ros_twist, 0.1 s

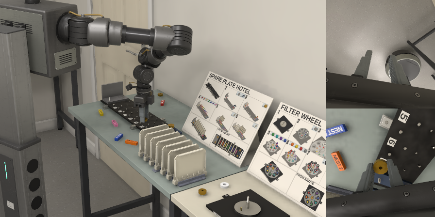R 327 -355 77, 0 0 -100, 97 23 0, 27. L 449 629 164, 0 0 -100, 24 -97 0, 36. Base. Camera -1294 -1650 947, 75 55 -37, 59 -81 0

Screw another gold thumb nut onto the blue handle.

right_twist: {linear: {x: -0.007, y: -0.158, z: -0.028}, angular: {x: -0.01, y: 0.03, z: 0.02}}
right_gripper: {position: 0.000}
left_twist: {linear: {x: 0.000, y: 0.000, z: 0.000}, angular: {x: 0.00, y: 0.00, z: 0.00}}
left_gripper: {position: 0.036}
cmd_vel: {linear: {x: 0.000, y: 0.000}, angular: {z: 0.00}}
